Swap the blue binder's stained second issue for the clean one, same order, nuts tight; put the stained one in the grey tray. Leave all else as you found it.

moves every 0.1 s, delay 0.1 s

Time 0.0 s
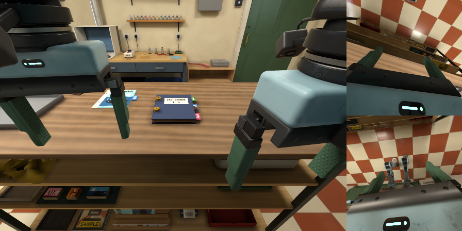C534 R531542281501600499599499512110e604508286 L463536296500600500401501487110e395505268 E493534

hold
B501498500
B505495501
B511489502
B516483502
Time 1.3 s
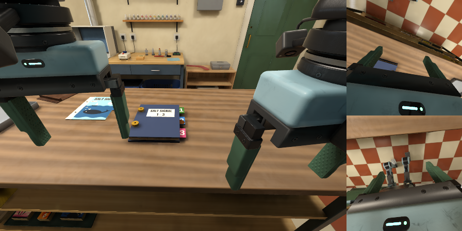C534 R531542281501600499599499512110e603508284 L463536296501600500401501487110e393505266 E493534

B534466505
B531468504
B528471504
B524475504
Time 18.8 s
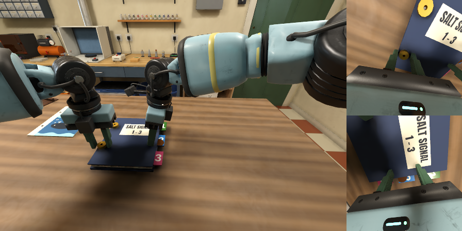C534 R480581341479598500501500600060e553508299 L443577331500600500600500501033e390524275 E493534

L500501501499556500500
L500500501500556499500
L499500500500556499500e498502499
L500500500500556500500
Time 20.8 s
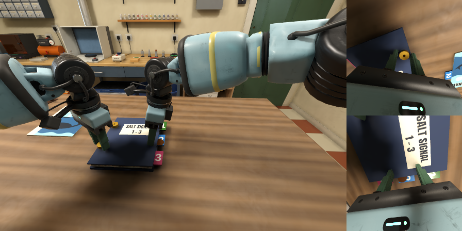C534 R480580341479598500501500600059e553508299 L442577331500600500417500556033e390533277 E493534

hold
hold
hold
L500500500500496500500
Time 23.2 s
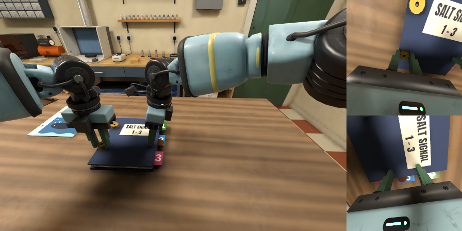C534 R480581341479598500501500600059e553508299 L443577331500600500600500506025e390524275 E493534

L500500500500444501500
L500500500500444501500e502491498
L500500500500444501500
L500500500500444501500
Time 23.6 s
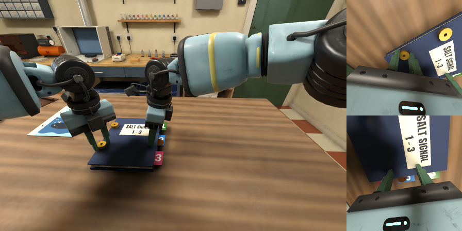C534 R480581341479598500501500600059e553508299 L443577331500600500554500584025e391521274 E493534

L500500500500444500500
L500500500500444500500e502491498
L500500500500444500500
L500500500500447500500
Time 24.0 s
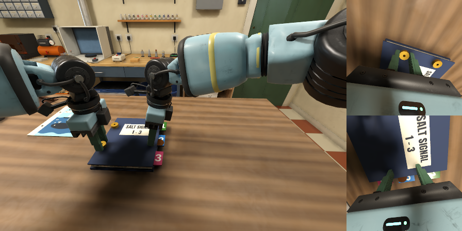C534 R480581341479598500501500600060e553508299 L443577331500600500484500599025e391519274 E493534

L500500500500467500500
L500500500500488500500
hold
hold
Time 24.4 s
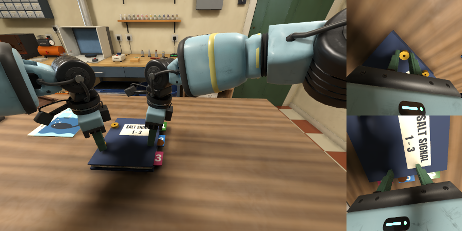C534 R480581341479598500501500600059e553508299 L443577331500600500447500585025e392517273 E493534

L500500500500522500510
L500500500500544500508
L500500500500552500500e499504501
L500501500500552500500
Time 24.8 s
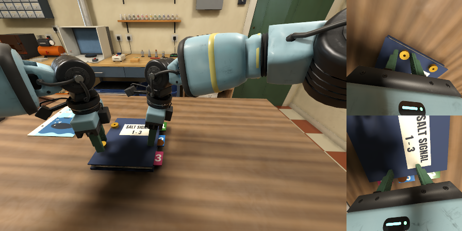C534 R480581341479598500501500600059e553508299 L443577331500600500495500600033e391519274 E493534

L500500501500553500500
L499501501500552500500
L500501500500552500500
L500500500500553500500
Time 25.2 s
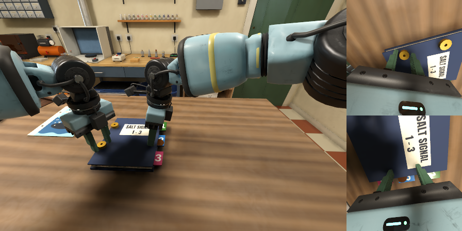C534 R480581341479598500501500600059e553508299 L443577331500600500559500580033e391521274 E493534

L500500500499552500500e500503501
L499500501500552500500
L500500501500553500500
L500501500500552500500
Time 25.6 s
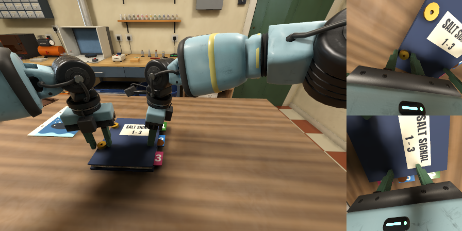C534 R480581341479598500501500600059e553508299 L442577331500600500599500515033e390523275 E493534

L500501500500552500500
L499500501500553500500
L500500501499553500500e501502501
L500500500499552500500
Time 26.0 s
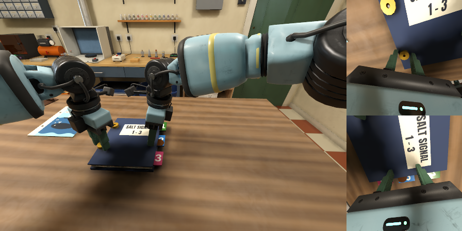C534 R480581341479598500501500600060e553508299 L442577331500600500574500433033e390526275 E493534

L501500500500552499500
L500500500500552499500
L499500500500552500500
L500500500500553500500e500503501
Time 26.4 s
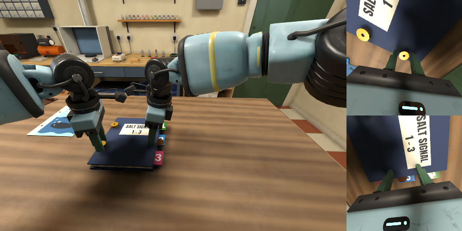C534 R480580341479598500501500600059e553508299 L443576331500600500516500401033e390528275 E493534

L500501500500553500500
L500500501500552500500
L500501501499552500500
L500501501500552500500e501502502
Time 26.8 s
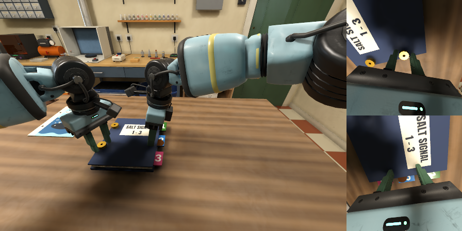C534 R480581341479598500501500600059e553508299 L442577331500600500441500419033e389531276 E493534

L500501500500552500500
L500500500500553500500
L500500500500552500500
L500500500500552500500e500500500
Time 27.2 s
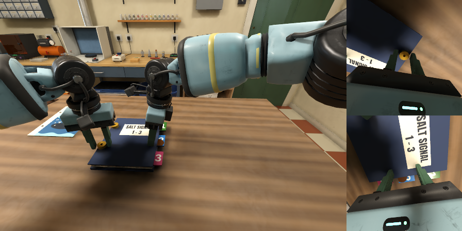C534 R480581341479598500501500600059e553508299 L442577331500600500400500494033e389533276 E493534

L500500501500552500500
L500500501500549500500
L500501500499531500500
hold
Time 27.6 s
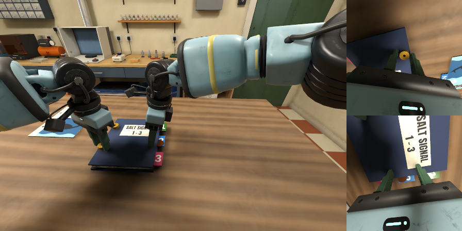C534 R480582341479598500501500600059e553509299 L442578331500600500416500554033e389534277 E493534

L500500500500502500500
L500500500500500500479
hold
hold
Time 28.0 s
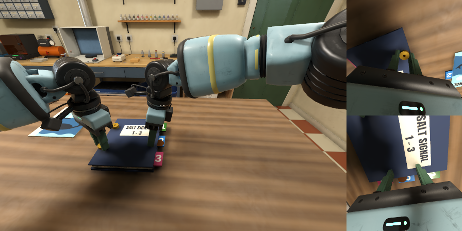C534 R480582341479598500501500600059e553509299 L442578331500600500418500557023e389534277 E493534

hold
L500501500500496500500
L500501500500477500500
L500501500500456500500
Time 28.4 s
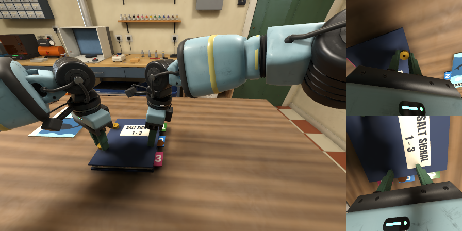C534 R480582341479598500501500600059e553509299 L442578331500600500410500545023e389534277 E493534

L500500500500446500500e500494500
L500500500500444500500
L500500500500444500500
L500500500500444500500
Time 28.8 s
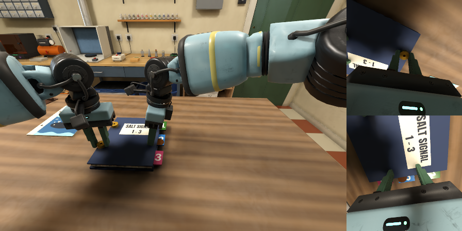C534 R480580341479598500501500600060e553508299 L442576331500600500403500475023e389531276 E493534

L500501500500444501500
L500501500500444501500e501493499
L500501500500444500500
L500501500500444500500
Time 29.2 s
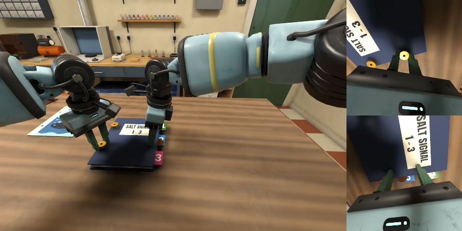C534 R480581341479598500501500600060e553508299 L442577331500600500463500407023e389530276 E493534

L500501500500443500500
L500501500500444500500e501493499
L500501500500445500500
L500501500500444500500
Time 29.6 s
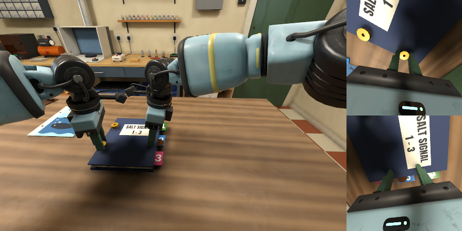C534 R480581341479598500501500600059e553508299 L442577331500600500535500406023e390528276 E493534

L500501500500444500500
L500501500500444500500
L500501500500444500500e502494500
L500501500500444501500
